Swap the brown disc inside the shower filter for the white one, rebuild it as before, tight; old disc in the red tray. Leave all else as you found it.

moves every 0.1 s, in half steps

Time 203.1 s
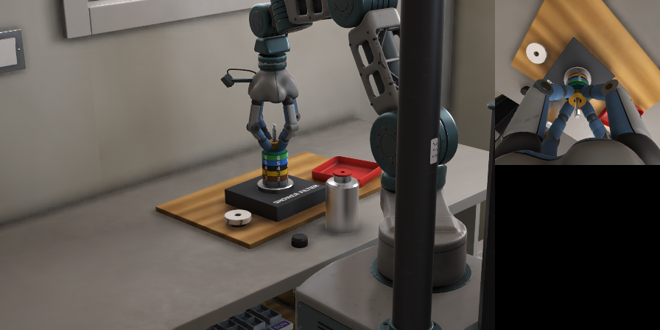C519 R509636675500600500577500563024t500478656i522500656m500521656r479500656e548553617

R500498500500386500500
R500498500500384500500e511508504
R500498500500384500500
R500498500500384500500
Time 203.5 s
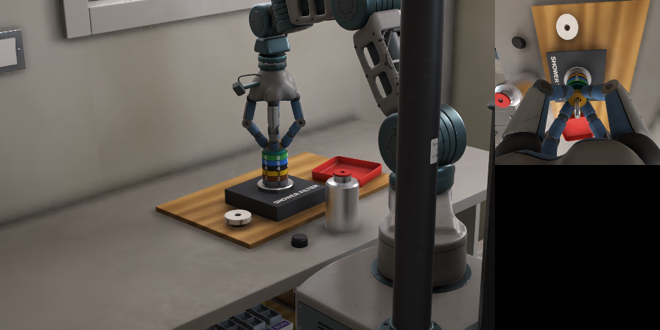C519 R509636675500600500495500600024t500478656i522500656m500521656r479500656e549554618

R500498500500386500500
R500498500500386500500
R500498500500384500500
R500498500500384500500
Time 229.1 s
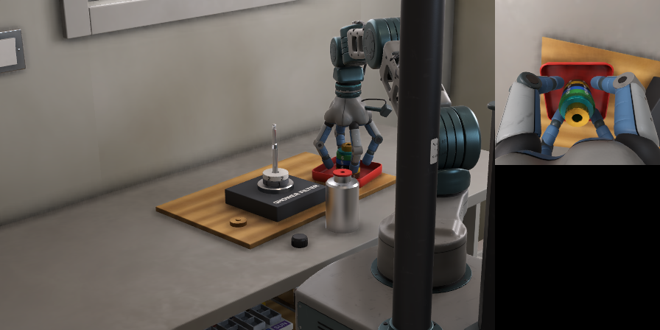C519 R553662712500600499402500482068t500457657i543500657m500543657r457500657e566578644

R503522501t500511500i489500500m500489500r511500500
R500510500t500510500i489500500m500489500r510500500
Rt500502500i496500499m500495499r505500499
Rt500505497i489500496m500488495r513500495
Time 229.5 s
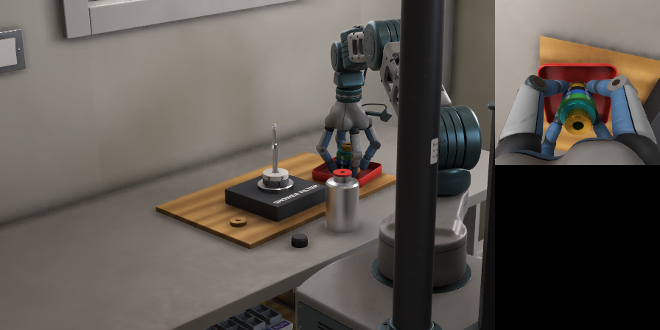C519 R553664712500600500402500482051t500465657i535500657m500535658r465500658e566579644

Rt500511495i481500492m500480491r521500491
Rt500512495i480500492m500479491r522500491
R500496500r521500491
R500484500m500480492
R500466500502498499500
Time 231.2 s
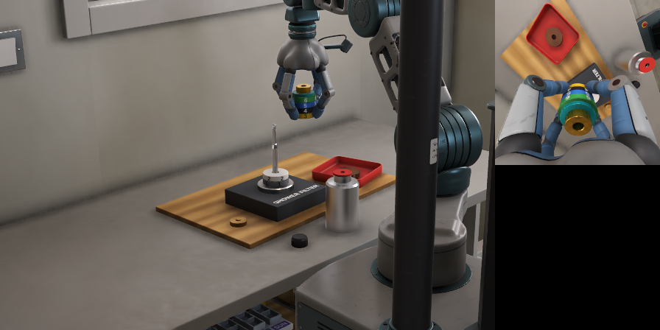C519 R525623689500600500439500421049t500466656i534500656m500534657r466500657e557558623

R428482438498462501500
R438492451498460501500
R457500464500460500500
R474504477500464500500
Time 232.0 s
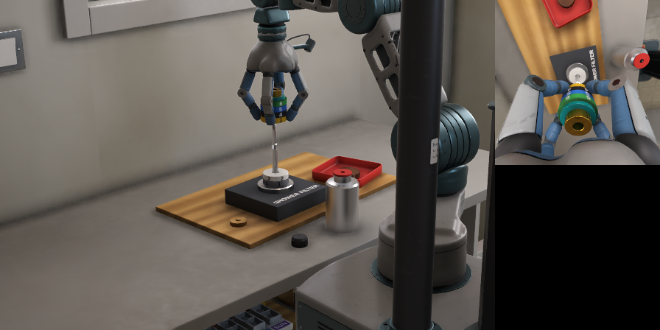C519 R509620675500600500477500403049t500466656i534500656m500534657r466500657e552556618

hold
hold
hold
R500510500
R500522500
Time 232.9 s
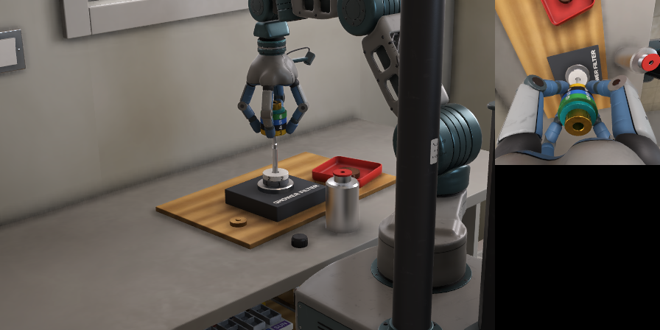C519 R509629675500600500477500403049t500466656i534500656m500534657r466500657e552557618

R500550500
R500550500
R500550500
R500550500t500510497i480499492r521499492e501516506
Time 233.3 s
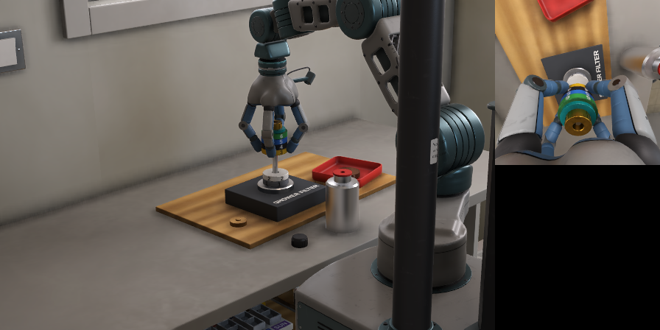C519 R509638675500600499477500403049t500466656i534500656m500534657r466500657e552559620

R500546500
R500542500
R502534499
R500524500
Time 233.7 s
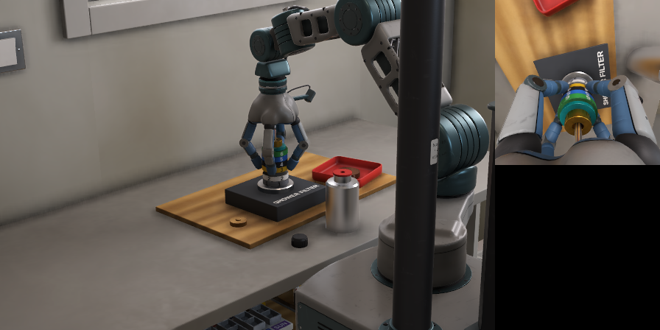C519 R509649675500600499477499403049t500466656i534500656m500534657r466500657e551562621

Ri480499491r521499491
Ri480499491r521499491
Ri480499492r521499491
hold
Ri480499492r521499491
Rt500505498i490499496m500490496r511499496
Rt500501500i500500499m500499500r501500500
R500500500500496500500t500498500i502500500m500502500r498500500
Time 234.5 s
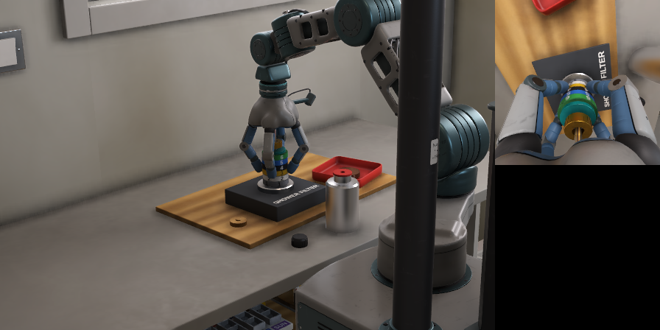C519 R509650675500600500477500403050t500466656i534500656m500534657r466500657e551562622

R500500500500486500500t500496500i504500500m500504500r496500500
R500498500500480500500t500492500i507500500m500508500r491500500
R500498500500478500500t500492501i508500501m500508500r491500500
R500490500500478500500t500495501r494500500
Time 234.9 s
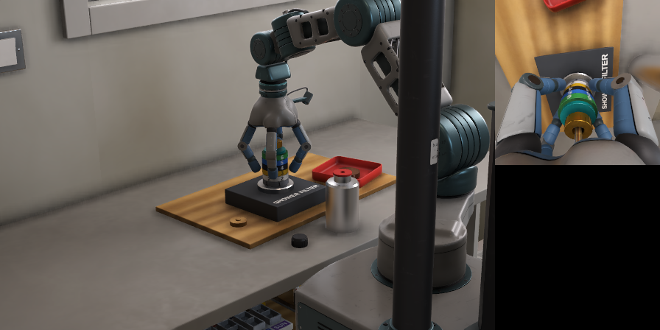C519 R509650675500600500489500401065t500458656i541500656m500542657r458500657e551562622

R500478500500478500500r498500500
R500460500500478500500
R500444500500478500500
R500444500500478500500t500499500
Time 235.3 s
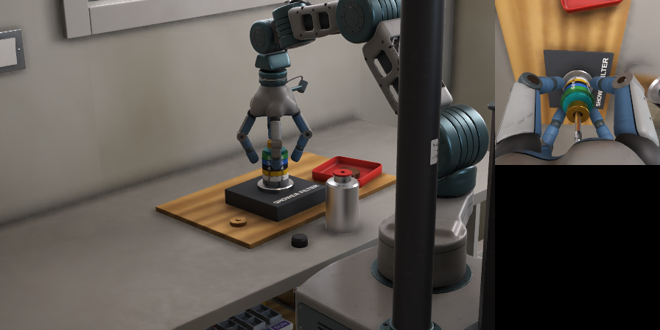C519 R509642675500600500505500400069t500456657i544500657m500544657r456500657e552560620

R500458500500480500500
R500474500500480500500t500511500i489500500m500489500r511500500
R500484500500478500500
R500490500500476500500t500511500i488500500m500489500r511500500
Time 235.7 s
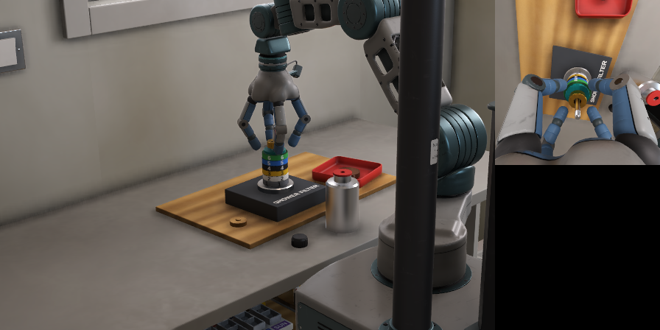C519 R509636675500600500520500402054t500464657i537500657m500537657r463500657e553558619

R500496500500472500500t500511500i488500500m500489500r512500500
R500500500500500500500t500511500i489500500m500489500r511500500
R500504500500556500500t500511500i488500500m500489500r512500500
R500504500500598500500t500505500i495500500m500491500r505500500e502500499
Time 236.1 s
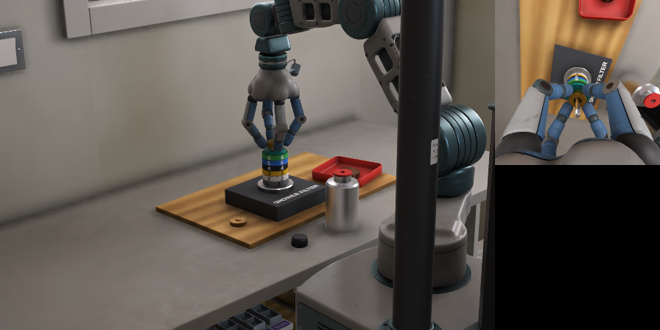C519 R509635675500600500514500401028t500477657i523500657m500525657r476500657e553558619

R499502498500612500500t500499500m500499500
R499502498500616500500t500505497i491500496m500493496r508500496
R500502500499616498500t500511495i483500492m500485492r516500492
R500502500500616500500t500516493i477500488m500479489r522500488
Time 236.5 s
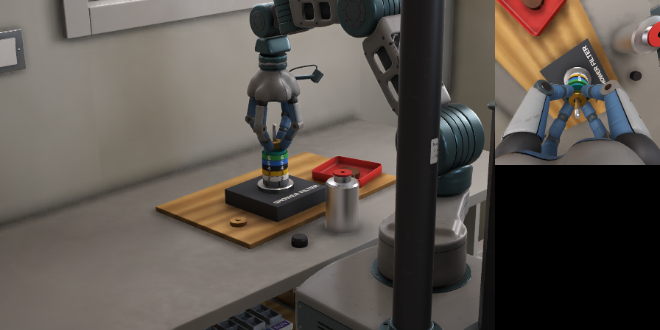C519 R509636675500600500437500422025t500478657i522500657m500522657r478500657e552557619

R500500500500616500500
R498500501500614500500t500514493e498500501
R498500501500614500500
R498500501500614500500
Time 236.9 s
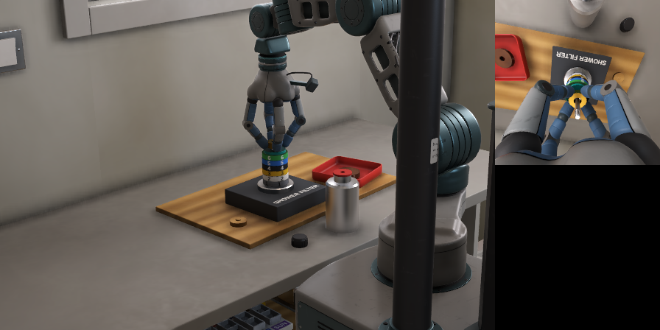C519 R509636675500600500400500493024t500479657i521500657m500522657r478500657e551557619

R498500501500616500500
R498500501500616500500
R498500501501616502500
R501500502501614502500
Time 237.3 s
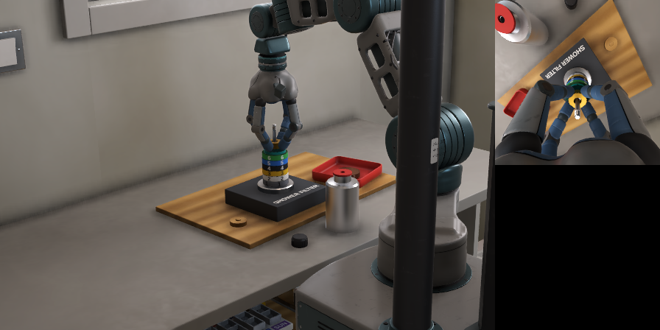C519 R509636675500600500428500570024t500479657i521500657m500522656r478500657e550555618

R501500502500614500500e498500501
R499500503500616500500
R501500502500616500500
R501500502500616500500
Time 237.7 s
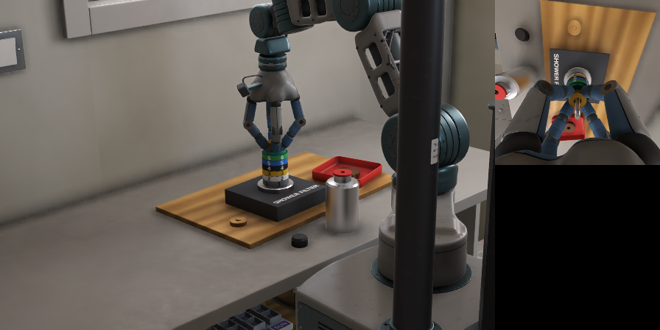C519 R509636675500600500503500600024t500479657i521500657m500522656r478500657e550554618

R501500502500616500500
R500500500500616500500
R500500500500614500500e497498499
R500500500500614500500
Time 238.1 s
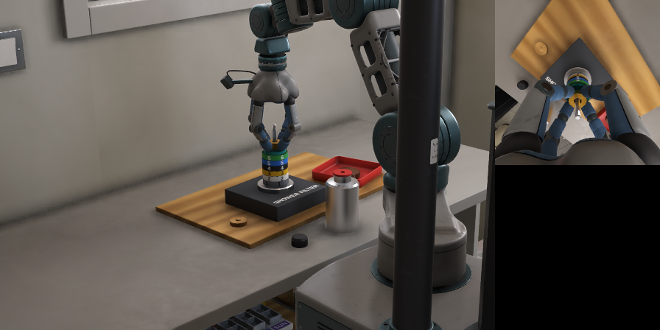C519 R509636675500600500576500565024t500479657i521500657m500522657r478500657e548553617

R500500500500616500500
R500500500500616500500
R500500500500614500500
R500500500500598500500t500507497i489500494m500490495r511500495
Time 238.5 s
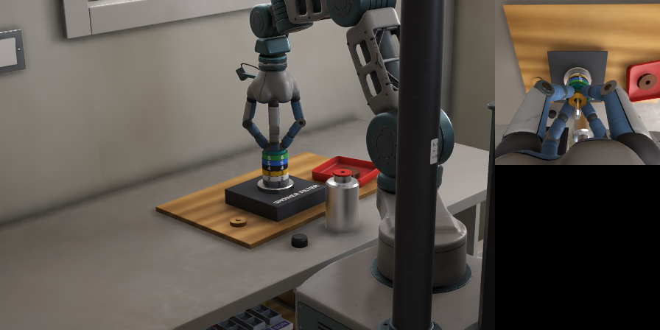C519 R509636675500600500600500499024t500479657i521500657m500522657r478500657e547552617

R500500500500566500500t500501500i499500500m500501500r499500500
R500500500500512500500t500498500i502500500m500502500r498500500
R500500500500448500500t500496500i504500500m500504500r496500500e509506505
R500500500499406498500t500491500i510500500m500509500r491500500
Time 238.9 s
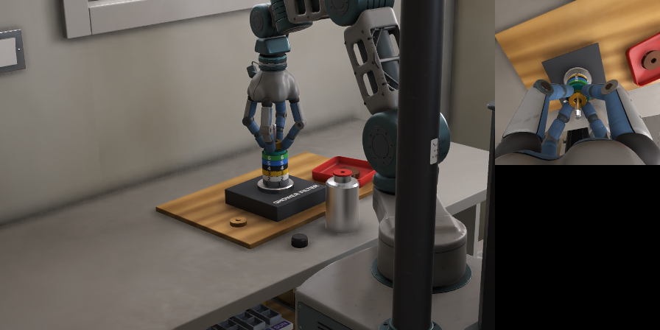C519 R509636675500600500595500468029t500477657i523500658m500524657r476500657e547552617

R502500499500392500500t500491500m500509500
R500500500500390500500m500505500
R500500500500392500500
R500498500500392500500
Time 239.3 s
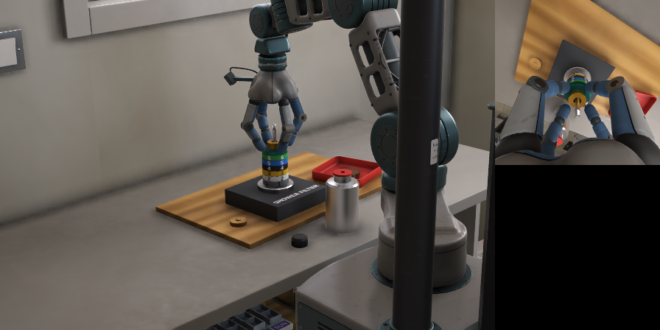C519 R509636675500600500586500552046t500468657i532500658m500532657r468500657e548553617

R500500500500390500500m500500501
R500500500500390500500
R500500500500392500500e511508506
R500500500500392500500
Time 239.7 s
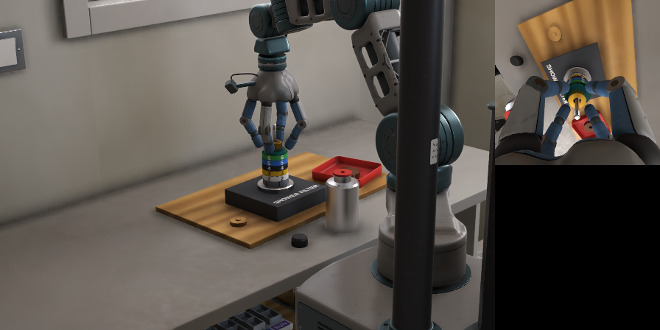C519 R509636675500600500533500594046t500468657i533500658m500533658r467500657e549554618

R502498499500390500500
R498500501500390500500
R498500501500390500500
R502500499500392500500
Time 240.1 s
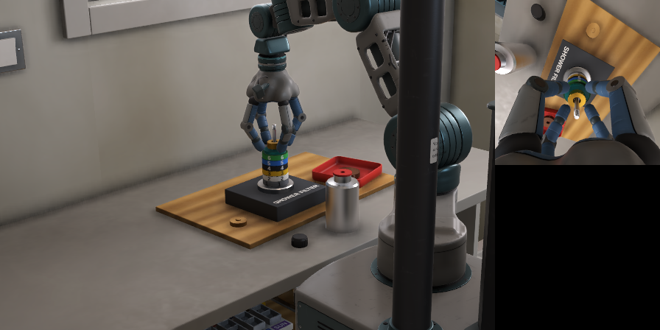C519 R509636675500600500447500585046t500468657i533500658m500533658r467500657e550555618

R502498499500392500500
R500498500500392500500
R498500501500390500500e504510505
R500500500500390500500
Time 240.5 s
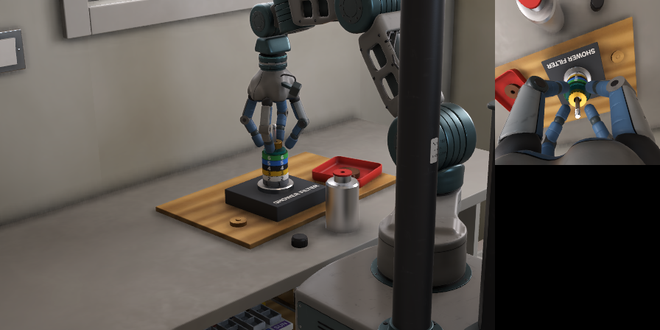C519 R509636675500600500405500532046t500468657i533500658m500533658r467500657e551556619

R500500500500392500500
R499500498500392500500
R499500498500390500500
R500500500502390499500
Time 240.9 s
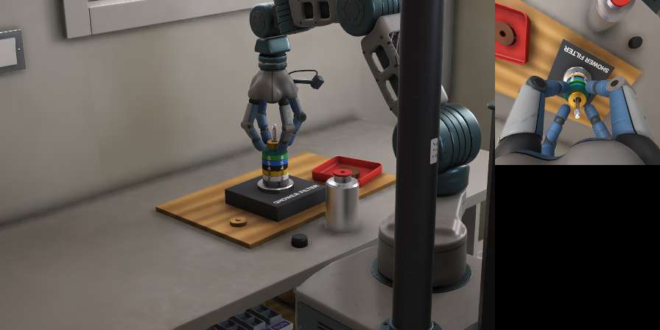C519 R509636675500600500415499447046t500468657i533500658m500533658r467500657e552557619

R501500502502392499500
R500500500500392500500e503510503
R500498500500392500500
R500498500500406500500t500511501i487500500m500487500r511500501
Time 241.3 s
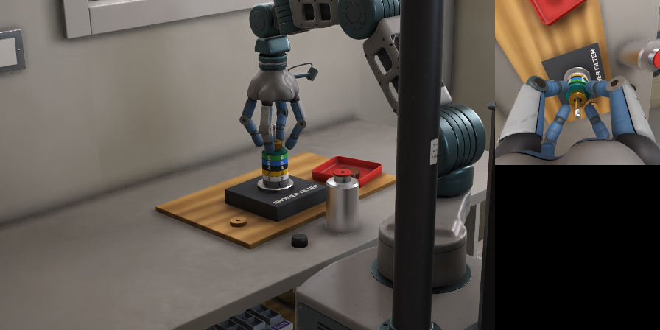C519 R509636675500600500478500403046t500468657i533500658m500533658r467500657e553558619

R499500498500436500500
R500502500500466500500t500511500i488500500m500491500r512500500
R501500502500486500500t500501499i499500499m500498499
Rt500505497i493500496m500492496r506500497
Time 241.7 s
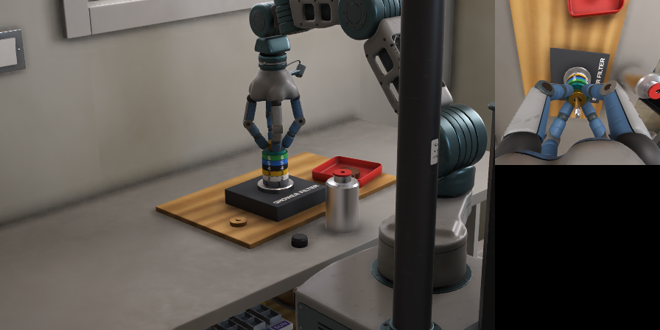C519 R509635675500600500509500400029t500477659i524500659m500524659r476500659e552559619

Rt500511495i484500492m500483492r514500493
Rt500512495i481500491m500481491r516500491
R500500500500508500500
R500498500500544500500
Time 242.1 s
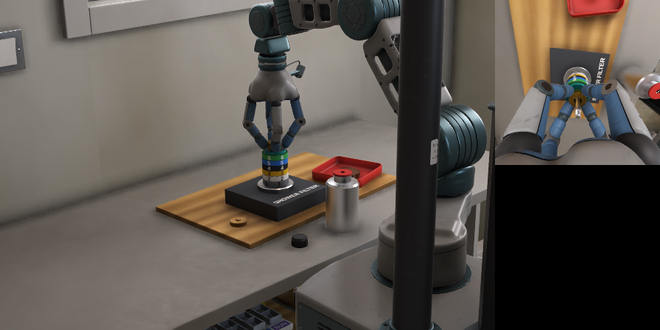C519 R509636675500600499508499400026t500478657i523500658m500523658r478500657e552559619

R500498500500584500500
R500498500502604499500t500512495i481500491m500481491r517500492
R500500500502608499500t500513494i479500490m500479490r519500491e499498498
R500498500500610500500t500515493i477500488m500477488r521500489
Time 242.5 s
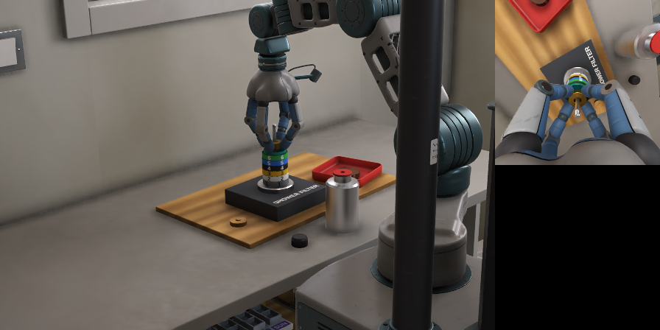C519 R509636675500600500444500417026t500478657i523500658m500522658r478500657e552558619

R500498500500610500500i476500487m501476487r522500488
R500500500500610500500
R500498500500610500500
R500498500500608500500
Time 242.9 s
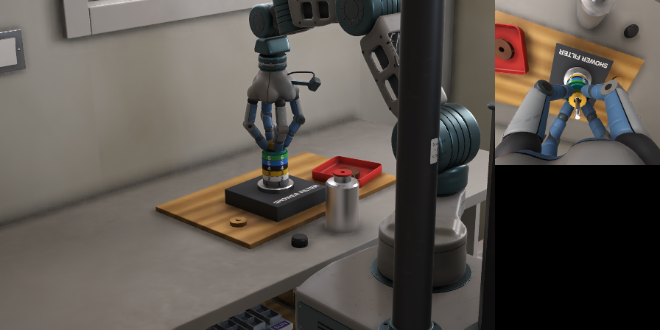C519 R509636675500600500402500482025t500478657i522500657m500522658r478500657e551557619

R500500500500608500500
R500498500500610500500e500500500
R500498500500610500500
R500498500500610500500
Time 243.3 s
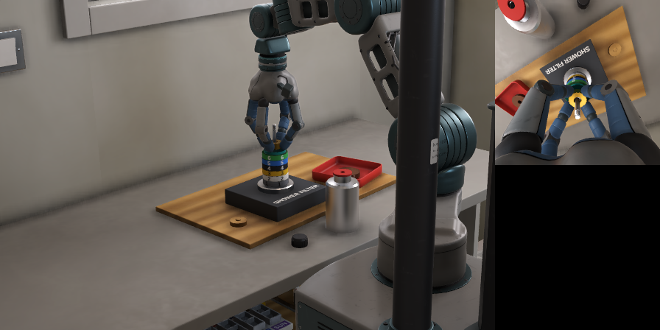C519 R509636675500600500418500557025t500478657i522500657m500522658r478500657e551556619

R500500500500610500500
R500500500500610500500
R500498500500608500500
R500500500500608500500
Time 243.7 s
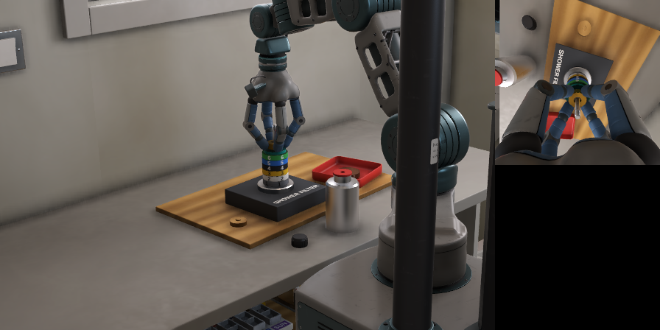C519 R509636675500600500483500598025t500478657i522500657m500522658r478500657e550554618

R500500500500610500500e500498500
R500500500500610500500
R500500500500610500500
R500500500500610500500
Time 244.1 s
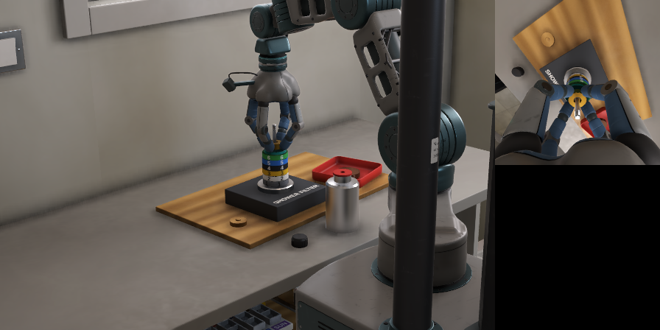C519 R509636675500600500558500582025t500478657i522500657m500522657r478500657e549554618

R500500500500610500500
R500500500500608500500
R500500500500608500500e496500500
R500500500500610500500i477500488m501476488
